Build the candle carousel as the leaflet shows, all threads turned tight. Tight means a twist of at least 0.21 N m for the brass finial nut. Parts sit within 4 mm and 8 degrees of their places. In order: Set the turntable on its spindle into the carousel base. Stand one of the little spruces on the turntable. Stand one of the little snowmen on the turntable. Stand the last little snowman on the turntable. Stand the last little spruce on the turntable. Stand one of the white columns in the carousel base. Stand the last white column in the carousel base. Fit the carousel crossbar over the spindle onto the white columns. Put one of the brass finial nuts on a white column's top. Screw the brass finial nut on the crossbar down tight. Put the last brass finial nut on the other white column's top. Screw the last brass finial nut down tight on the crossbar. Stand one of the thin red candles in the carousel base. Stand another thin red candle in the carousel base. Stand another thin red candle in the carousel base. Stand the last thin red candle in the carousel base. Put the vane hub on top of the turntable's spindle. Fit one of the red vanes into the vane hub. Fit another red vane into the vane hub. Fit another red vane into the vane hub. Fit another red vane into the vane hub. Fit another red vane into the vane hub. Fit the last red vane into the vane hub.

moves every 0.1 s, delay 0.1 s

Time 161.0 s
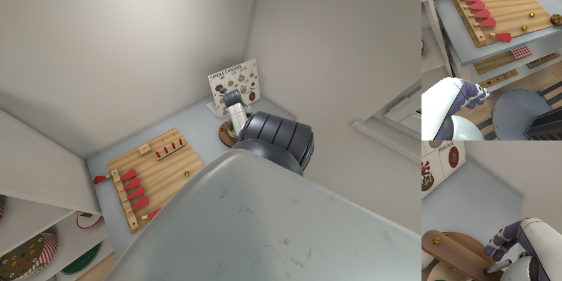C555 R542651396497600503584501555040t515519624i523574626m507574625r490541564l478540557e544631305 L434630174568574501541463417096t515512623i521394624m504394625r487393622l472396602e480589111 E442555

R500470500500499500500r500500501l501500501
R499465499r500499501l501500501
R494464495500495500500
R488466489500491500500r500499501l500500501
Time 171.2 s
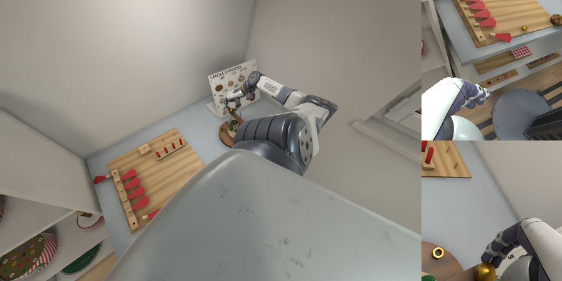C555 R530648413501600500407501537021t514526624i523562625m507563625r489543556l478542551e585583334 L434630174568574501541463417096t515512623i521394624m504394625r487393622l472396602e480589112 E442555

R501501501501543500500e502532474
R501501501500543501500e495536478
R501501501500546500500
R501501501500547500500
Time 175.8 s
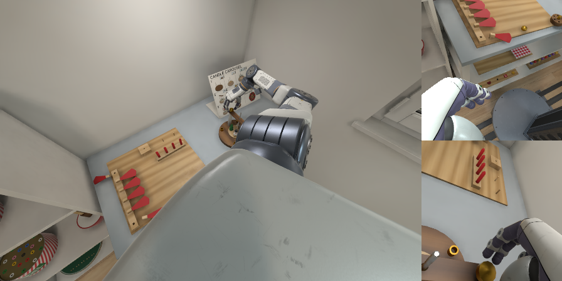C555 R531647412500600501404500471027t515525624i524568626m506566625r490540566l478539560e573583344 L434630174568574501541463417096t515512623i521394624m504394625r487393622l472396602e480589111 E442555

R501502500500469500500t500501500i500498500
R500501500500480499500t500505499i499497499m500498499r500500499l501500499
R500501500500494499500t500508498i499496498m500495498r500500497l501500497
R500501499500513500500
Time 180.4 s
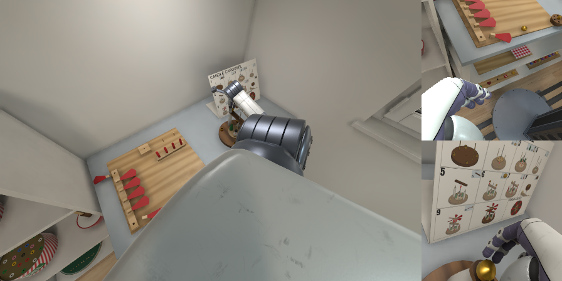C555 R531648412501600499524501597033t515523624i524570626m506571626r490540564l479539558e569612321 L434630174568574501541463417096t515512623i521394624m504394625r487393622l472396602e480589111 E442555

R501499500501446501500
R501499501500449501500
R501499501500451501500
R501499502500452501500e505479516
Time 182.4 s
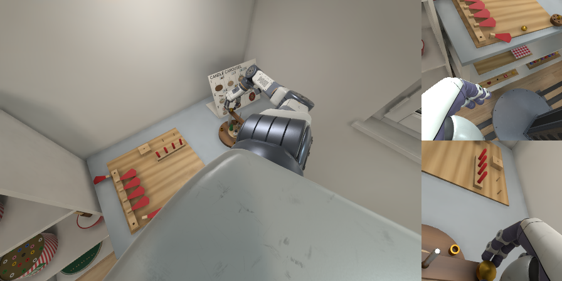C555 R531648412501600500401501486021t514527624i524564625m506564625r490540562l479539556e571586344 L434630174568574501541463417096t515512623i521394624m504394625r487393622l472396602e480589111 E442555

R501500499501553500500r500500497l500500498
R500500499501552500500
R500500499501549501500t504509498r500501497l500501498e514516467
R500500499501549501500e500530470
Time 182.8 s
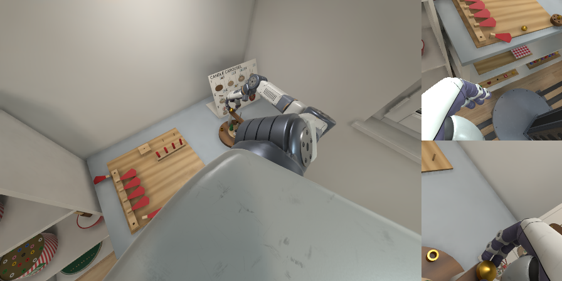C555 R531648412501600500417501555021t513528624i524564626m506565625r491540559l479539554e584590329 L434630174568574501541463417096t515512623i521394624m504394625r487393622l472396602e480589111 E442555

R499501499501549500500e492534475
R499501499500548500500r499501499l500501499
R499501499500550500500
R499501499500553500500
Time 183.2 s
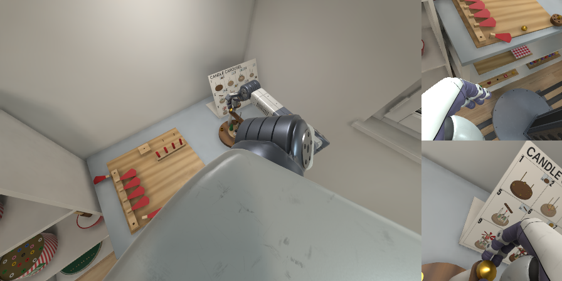C555 R531648412500600499470501595021t515528624i524565626m507565625r490541557l479541552e582601319 L434630174568574501541463417096t515512623i521394624m504394625r487393622l472396602e480589111 E442555

R499501499500556499500r500501499l500501499
R499501500500557499500
R499500500500558499500
R499500500500558499500
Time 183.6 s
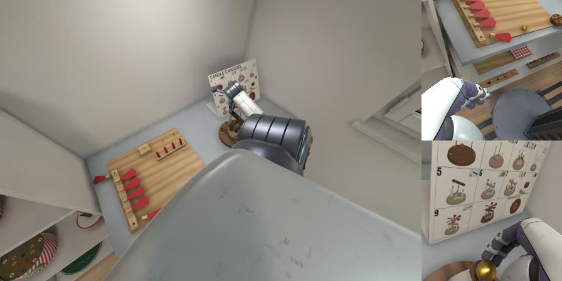C555 R531648412500600499546501589021t515528624i524565626m507565625r490542556l478542551e568613321 L434630174568574501541463417096t515512623i521394624m504394625r487393622l472396602e480589111 E442555

R499501500500557499500
R499500500500557499500
R498500500500545499500
R498500499500524499500
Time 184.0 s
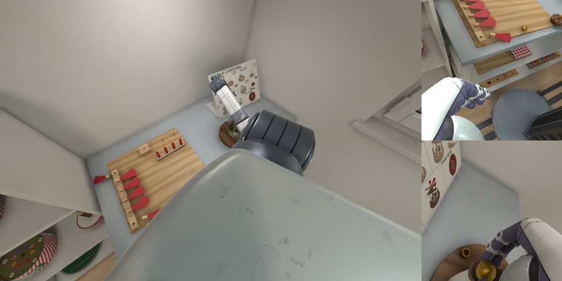C555 R531648412500600500597500524021t515528624i524565626m507565625r490542556l478542551e541618332 L434630174568574501541463417096t515512623i521394624m504394625r487393622l472396602e480589111 E442555

hold
hold
hold
Rt501506499i499496499m499497499
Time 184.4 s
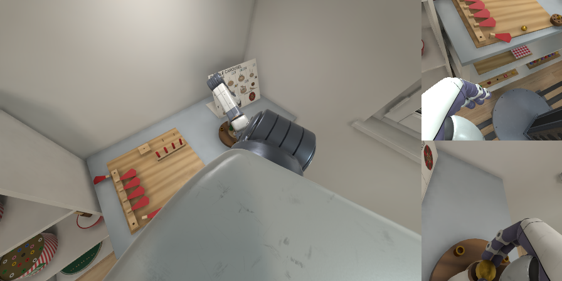C555 R531648412500600500598500518021t516528624i524565626m507565625r490542556l478542551e539617333 L434629174568574501541463417096t515512623i521394624m504394625r487393622l472396602e480589111 E442555

Rt500502500i500498500m500499500
Rt500499500i500501500m500501500
Rt500497500i500503500m501503500
Rt500495500i500505500m500505500
hold
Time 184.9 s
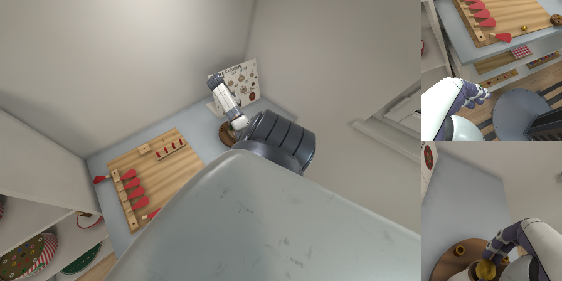C555 R530648412500600500598500518026t516526624i524568626m507567626r490542556l478542551e539617333 L434630174568574501541463417096t515512623i521394624m504394625r487393622l472396602e480589111 E442555

Ri500503500m500503500
Rr500498503l500500503
R500500501500497500500r500498506l501498505
R501499501500478500500t499500500r500499505l501497505e524500491
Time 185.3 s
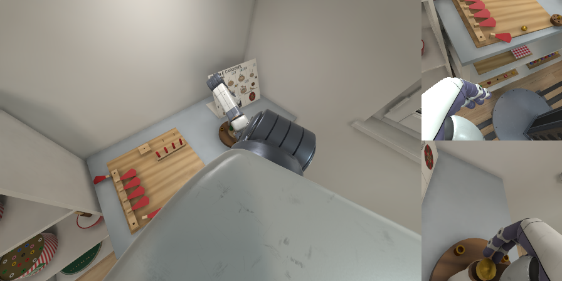C555 R530648412500600500598500518033t516523624i524571626m507571626r490541558l478542552e539618333 L434630174568574501541463417096t515512623i521394624m504394625r487393622l472396602e480589111 E442555

R501498500500457500500r500500503l501498504
R502498499500445500500i500499500r500500502l500500502
R501498499500443501500r500500502l500500502e556492474
R500499499500444501500r500500502l500500502
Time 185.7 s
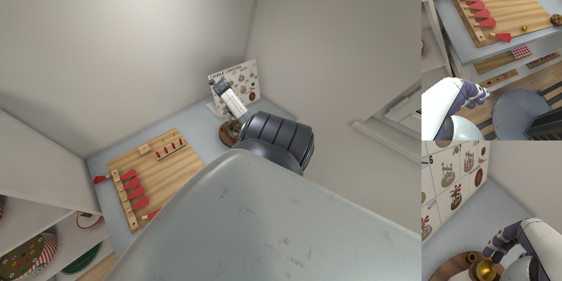C555 R531648412501600499571500570033t515523624i524571626m507571626r490540563l479540557e553618327 L434630174568574501541463417096t515512623i521394624m504394625r487393622l472396602e480589111 E442555

R500500500500443500500r500500502
R500500500500443500500r500500502
R501499500500444501500r500500502l500500501
R501499500500446501500
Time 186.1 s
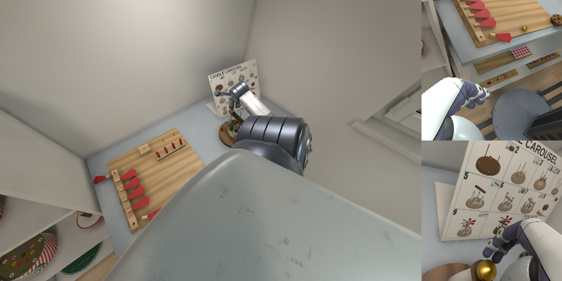C555 R531648412501600499499501600033t515523624i524571626m507571626r490540565l479540559e574610319 L434630174568574501541463417096t515512623i521394624m504394625r487393622l472396602e480589111 E442555

R501499501501449501500
R500499501501451501500
R501499501500453501500
R501499502500452501500
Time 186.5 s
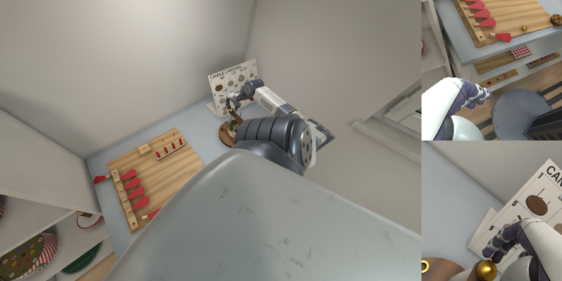C555 R531648412502600500427501569033t515523624i524571626m507571626r490540566l478539560e585595324 L434630174568574501541463417096t515512623i521394624m504394625r487393622l472396602e480589111 E442555

R500500502500450501500
R499500501500446501500
R499500500499445501500
R499500501500446500500t500505500i500493500m500494500
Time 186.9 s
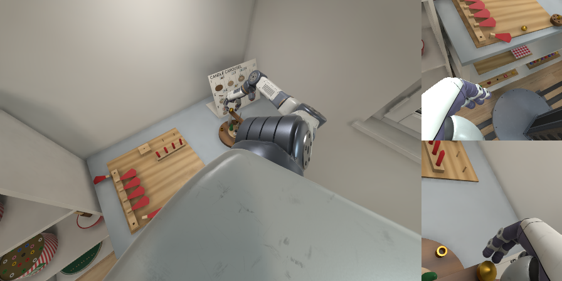C555 R531648412500600500401500511033t515523624i524571626m507571626r490540566l478539560e579591334 L434630174568574501541463417096t515512623i521394624m504394625r487393622l472396602e480589111 E442555

R500500501500453500500
R501500501500460500500t500505500i500492500m500494500
R501500500500466500500t500499500m500494500
R500500500500479500500t500504499i499496499m499498499r500500499
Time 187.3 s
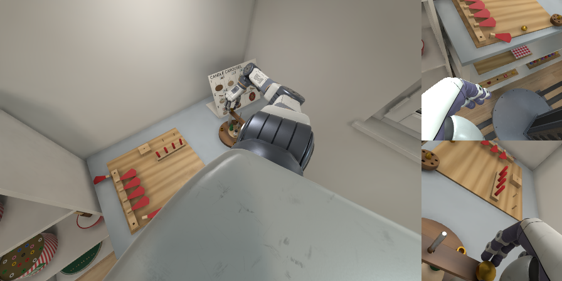C555 R531648412499600500414500450023t515526625i524564626m507565626r490540566l478539560e565585349 L434630174568574501541463417096t515512623i521394624m504394625r487393622l472396602e480589111 E442555

R500501500500496499500t500509498i499494498m499497498r500500497l501500497
R501502500500515499500
R501501499500529500500t501511498i499493498m500497499r500500497
R500501499500538500500t502509498r500500497l501500498
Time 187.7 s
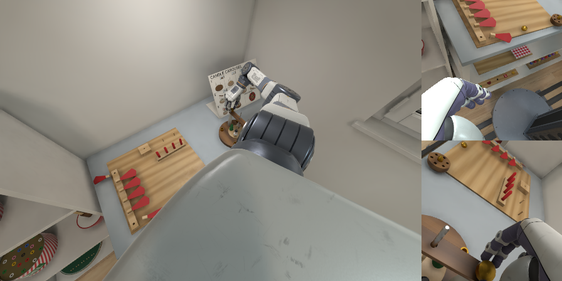C555 R531648412500600500413500452021t514527624i525564626m506564625r490540563l479540557e562584351 L434630174568574501541463417096t515512623i521394624m504394625r487393622l472396602e480589111 E442555

R500501499500546500500l501500498
R500501500500553500500r500500497l500500498
R501500500501554500500
R501500499501552500500t504510498r500500497l500500498
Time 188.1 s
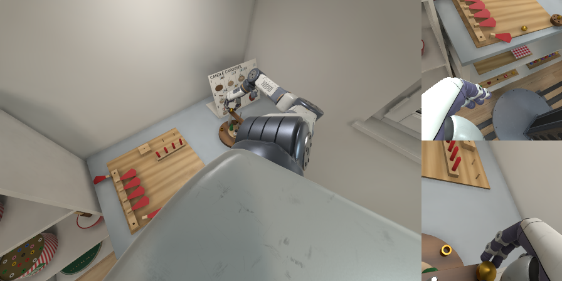C555 R531648412501600500403501525021t513527624i524563626m506564625r490540560l479540555e581589334 L434630174568574501541463417096t515512623i521394624m504394625r487393622l472396602e480589111 E442555

R501500499501550501500e518514465
R500500499501549501500r500501498l500501498e503529467
R500500499501548500500e493535472
R499500499500549500500
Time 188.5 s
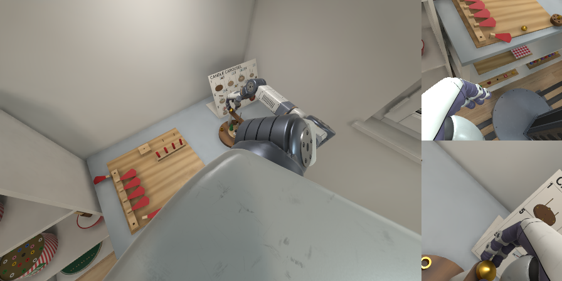C555 R531648412500600500435500576021t514528624i525564626m506564625r490541558l479540553e585595323 L434630174568574501541463417096t515512623i521394624m504394625r487393622l472396602e480589111 E442555

R499501499500551500500t503508498m500495498r499501499l500501499
R499501499500554499500
R499501499500556499500
R499500499500557499500t503508498i498491497r500501499l500501499
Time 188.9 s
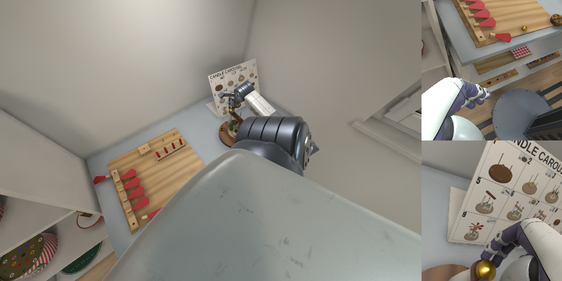C555 R531648412500600499501501600021t515528624i525564626m506564625r490542557l478541552e577608318 L434630174568574501541463417096t515512623i521394624m504394625r487393622l472396602e480589111 E442555

R498500499500557499500
R498500500500558499500
R498500500500558499500
R498500499500557499500
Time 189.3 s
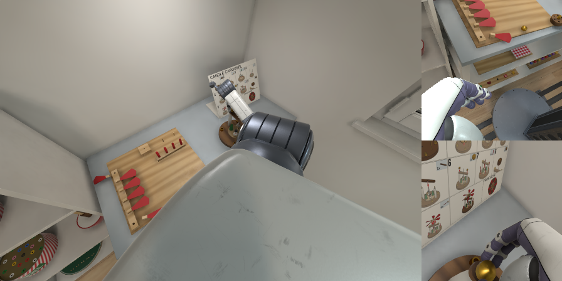C555 R531648412499600500573500568021t515527624i524563626m506564625r490542556l478542551e558617324 L434630174568574501541463417096t515512623i521394624m504394625r487393622l472396602e480589111 E442555

R498500499499550499500i498493498m500497499r500501500
R497500500499530499500
R498500500499512499500
R498499499500502500500
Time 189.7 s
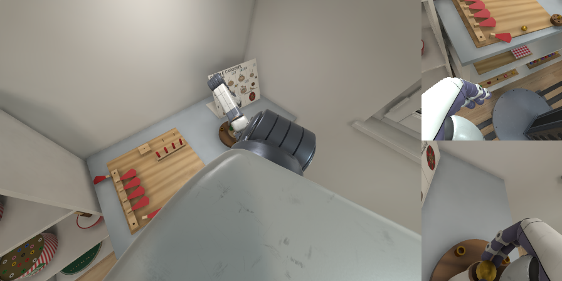C555 R531648412500600500598500518021t515528624i524564626m506564625r490543556l478542551e539618332 L434630174568574501541463417096t515512623i521394624m504394625r487393622l472396602e480589111 E442555

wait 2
Rt502508498i499493498m500497499
Rt501503499i500497499m500499499
Rt500499500i500501500m500501500
Rt500497500i500502500m500502500
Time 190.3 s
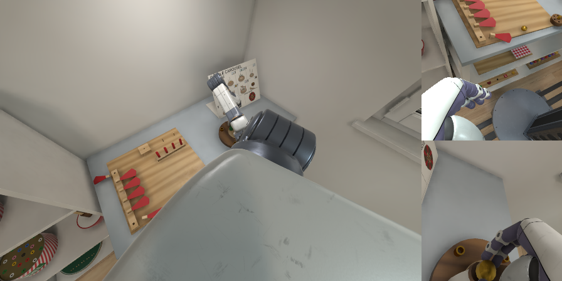C555 R531648412500600500598500518022t515528624i524565626m506565625r490543556l478542551e538618333 L434630174568574501541463417096t515512623i521394624m504394625r487393622l472396602e480589111 E442555

Rt500495500i499504500m500504500
R499500500t500495500i499506499m500506500r500499502l500499501
Rt500498500i499506499r500500504l501498505
Ri500503499r500499505l500498503
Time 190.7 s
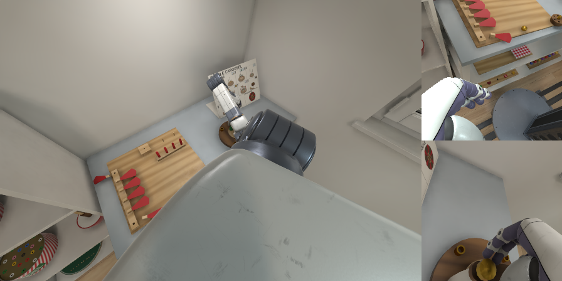C555 R530648412500600500598500518033t515523624i523571625m506571625r490542558l478541552e538618333 L434630174568574501541463417096t515512623i521394624m504394625r487393622l472396602e480589111 E442555

Ri501500500m501500500r500499503l501498505
R501500500500484500500i500498500m500499500r500497504l500500503
R501498500500462500500r500498504e539502482
R502498499500448500500r500499504l500500502
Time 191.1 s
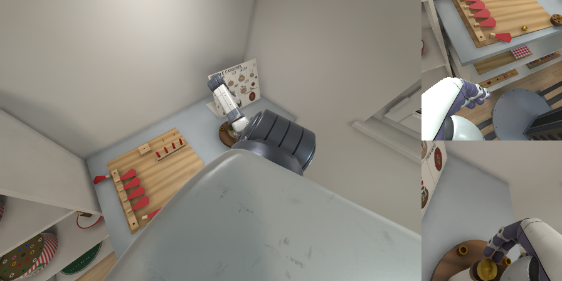C555 R531648412500600499595500533033t515523624i524571625m507571625r490540562l478540557e540618332 L434630174568573501541463417096t515512623i521394624m504394625r487393622l472396602e480589111 E442555

R501498499500445500500
R501499500500443500500e555488476
R500499500500443501500r500500501l501500501
R500499500500443501500
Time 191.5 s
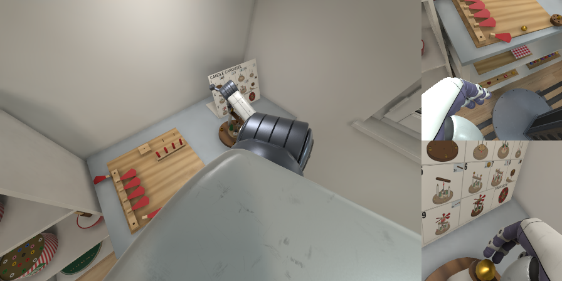C555 R531648412501600499543500590032t515523624i523571625m506571625r490540565l478539558e561617322 L434630174568574501541463417096t515512623i521394624m504394625r487393622l472396602e480589112 E442555

R500499500500444501500
R501499501501446501500
R501499501501449501500
R501499501500451501500
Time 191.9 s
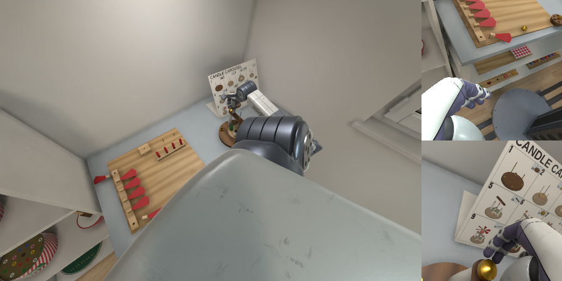C555 R531648412502600500459501591032t515523624i523571625m506571625r490540566l479540559e582602319 L434630174568574501541463417096t515512623i521394624m504394625r487393622l472396602e480589112 E442555

R500499502500452501500
R500499502500452502500
R500499501500450501500
R500499501500448501500
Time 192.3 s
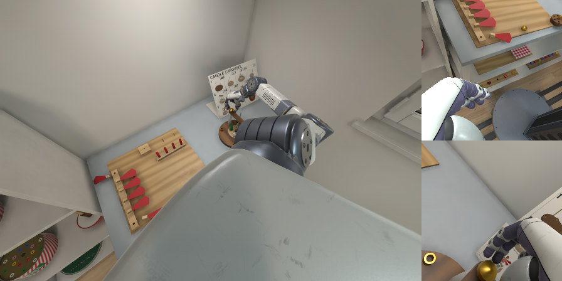C555 R531648412501600500415501552032t515523624i523571625m506571625r490540566l479540559e584595325 L434630174568574501541463417096t515512623i521394624m504394625r487393622l472396602e480589111 E442555

R499500501500446501500
R499500501500445500500t500504500i500496500m500495500
R500500501500450500500t500510500i500490500
R501500501500457500500m500495500
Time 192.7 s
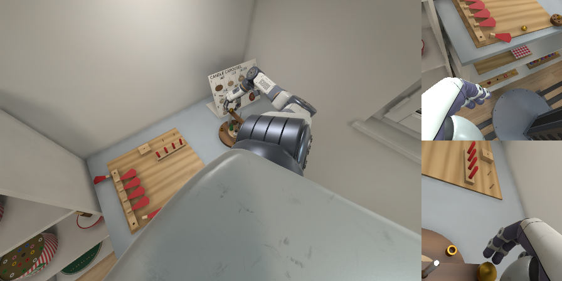C555 R531648412500600500402500479029t515525624i523569625m506568625r490540566l479540559e573589341 L434630174568574501541463417096t515512623i521394624m504394625r487393622l472396602e480589111 E442555

R500501501500464500500t499498500i500496500m500495500
R500501500500476500500t499501500m500499500
R499501500500491500500t500506498i499497499m500498499r500500499
R500502500500511499500t501512497i499495498m500498498r500500497l500500497
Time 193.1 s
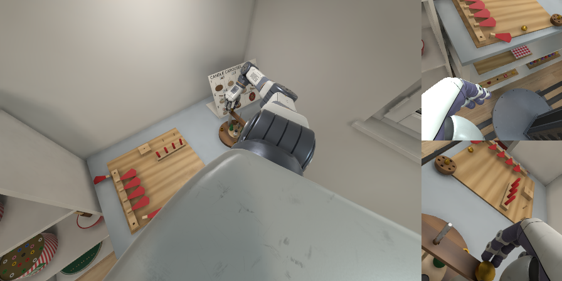C555 R531648412499600500420500440023t515526625i524564626m506565626r490540566l479540559e560584352 L434630174568573501541463417096t515512623i521394624m504394625r487393622l472396602e480589111 E442555

R500502500500527499500
R501501499500536500500m500498499r500500497
R500501499500544500500i499495499r500500497l501501498
R500501499500552500500t503509498r500500497l501501498
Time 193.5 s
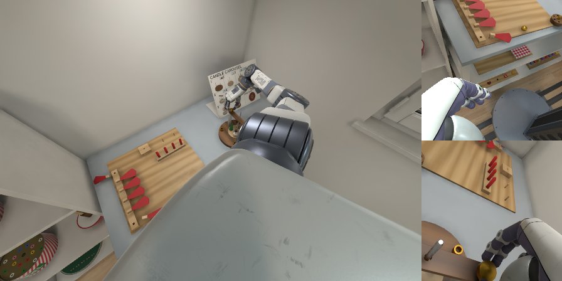C555 R531648412500600500403500474021t514528624i524564625m506565625r490540563l479540556e568586347 L434630174568574501541463417096t515512623i521394624m504394625r487393622l472396602e480589111 E442555

R500500499501555500500r500500497l500501498
R501500499501554500500
R500500499501551500500r500501497l500500498e519515464
R499500499501550501500e504530465
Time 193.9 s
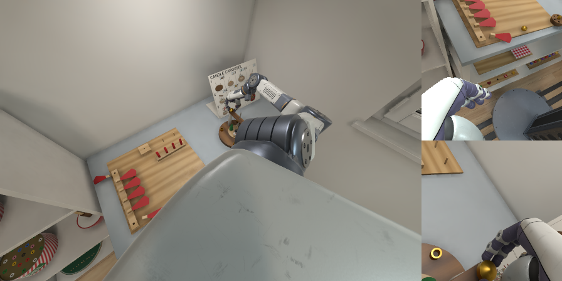C555 R531648412501600500412501547021t514528624i524564625m506565625r490540560l479541554e582591330 L434630174568574501541463417096t515512623i521394624m504394625r487393622l472396602e480589111 E442555

R499500499501550501500e492537470
R499500499501550500500t504508498i499494498m500496499r499501498l500501498
R499501500500551499500
R499501500500553499500
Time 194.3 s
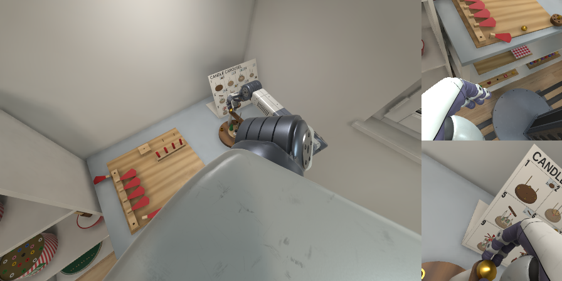C555 R531648412500600500463500593021t514529624i524565625m506566625r490541557l479541552e582603319 L434630174568574501541463417096t515512623i521394624m504394625r487393622l472396602e480589111 E442555

R499500499500555500500r500502499
R499500499501557500500
R499500500500557499500
R498500500500557499500
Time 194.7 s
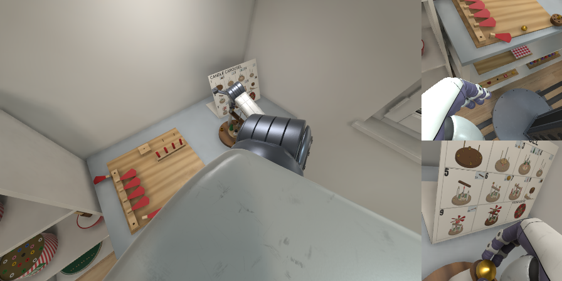C555 R531648412499600500539500592021t516529624i524565625m506565625r490543556l478542551e568615319 L434630174568574501541463417096t515512623i521394624m504394625r487393622l472396602e480589111 E442555

R498500500500558499500
R498500500500558499500
R498500500499552499500
R498500500499533499500
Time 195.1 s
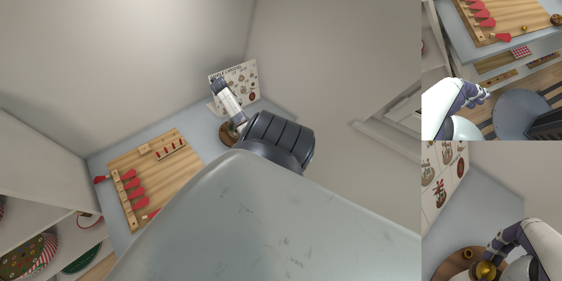C555 R531649412499600500593501536021t516528624i524565625m506565625r490543556l478542551e545620328 L434630174568574501541463417096t515512623i521394624m504394625r487393622l472396602e480589111 E442555

hold
hold
hold
Rt502508499
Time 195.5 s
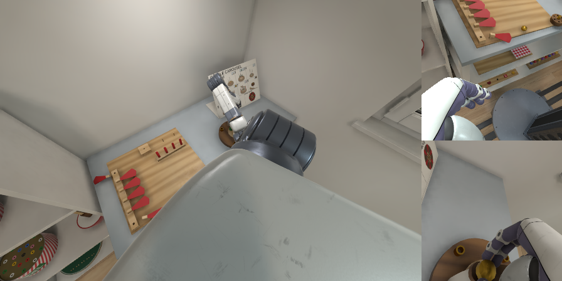C555 R531649412500600500598500518021t516528624i524565625m506565625r490543556l478542551e537619332 L434630174568574501541463417096t515512623i521394624m504394625r487393622l472396602e480589111 E442555

Rt501504499i500497499m500498499
Rt500499500i500501500m500501500
Rt500497500i500502500m500502500
Rt500495500i500504500m500504500
Rt500496500
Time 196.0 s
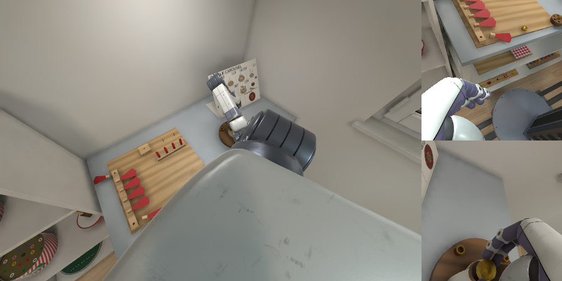C555 R530648412500600499598500518025t516527624i524567625m506567625r490543556l478542551e537619333 L434630174568574501541463417096t515512623i521394624m504394625r487393622l472396602e480589111 E442555

Rt500498500
Rt500499500m500502500r500499502l500499501
Ri500501500r500498506l501498505
R501499500500486500500t499499500r500499505l500499504
R501498500500465500500r500499503l500499503e538503483
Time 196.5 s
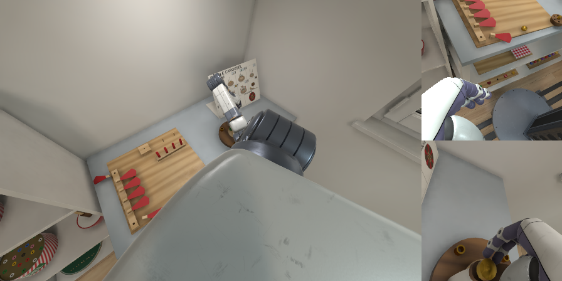C555 R530649412500600499598500520032t516524624i524570625m506571625r490541559l479540554e538619332 L434630174568574501541463417096t515512623i521394624m504394625r487393622l472396602e480589111 E442555

R502498499500449500500r500500502l500500502
R501498499500444500500r500500502
R501499499500443501500r500500502
R500499500500444501500r500500502l500500502e553484478
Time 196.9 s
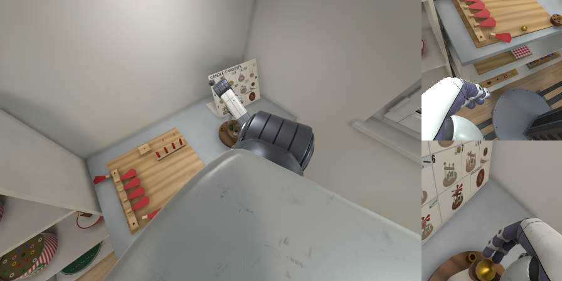C555 R531648412501600499570500572032t515523624i524571625m506571625r490541562l478540556e554619324 L434630174568574501541463417096t515512623i521394624m504394625r487393622l472396602e480589112 E442555

R500500500500443501500r500500502
R500500500500443501500r500500502
R501499500501445501500l501500501
R501499501501447501500r500499501
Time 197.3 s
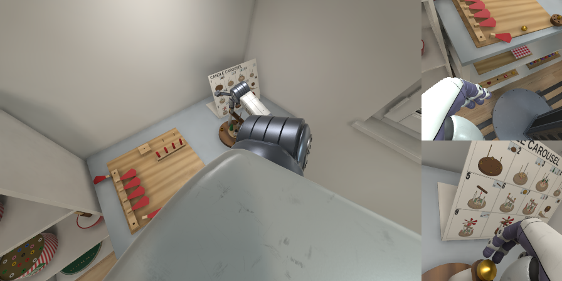C555 R531648412501600499486501599033t515523624i524571625m506571625r490541565l478540558e578607318 L434630174568574501541463417096t515512623i521394624m504394625r487393622l472396602e480589111 E442555

R501499501500449501500r500499501
R501499502500450501500l500499501
R500499502500451501500
R500500501500449501500
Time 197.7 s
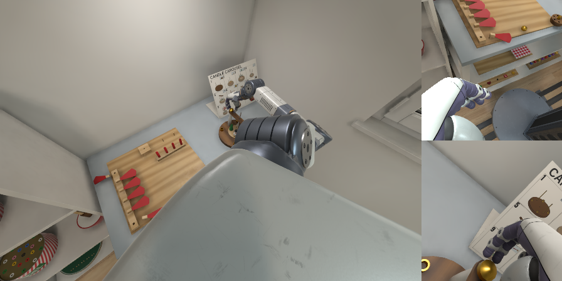C555 R531648412502600500430501572033t515523624i524571625m506571625r490540566l479540559e584597323 L434630174568574501541463417096t515512623i521394624m504394625r487393622l472396602e480589111 E442555

R500500501500446501500
R499500501500445501500
R499500501500446501500t500505500i500495500m500494500
R500500501500451500500t500510500m500490500
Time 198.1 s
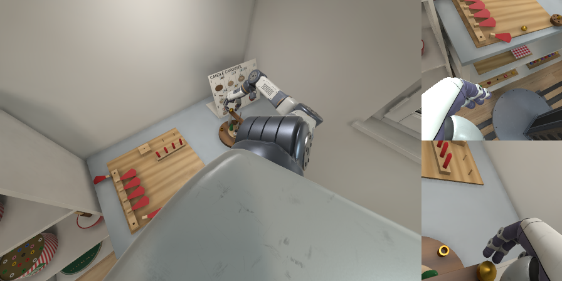C555 R531648412500600500400500496032t515523624i524570625m506571625r490540566l478539560e572589341 L434630174568574501541463417096t515512623i521394624m504394625r487393622l472396602e480589111 E442555

R501500501500458500500i500495500m500495500
R501501500500464500500t500498500i500495500m500495500
R500501500500477500500i500495500m500500499
R499501500500493499500t499505499i499499500m500496499
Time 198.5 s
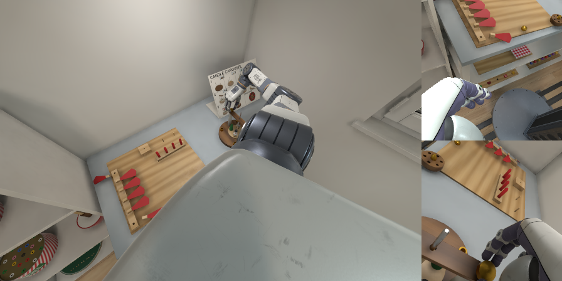C555 R531648412499600500416500446023t516527625i524565625m506565626r490540566l478539560e561585351 L434630174568574501541463417096t515512623i521394624m504394625r487393622l472396602e480589111 E442555

R500501500500513499500t500512498i499498499m500495498r500500497l501501498
R501501500500529500500t500511498m500496499
R501501499500539500500t501507499r500500497l501500497
R500501499500547500500t502507499i499497499r500500497l500500498
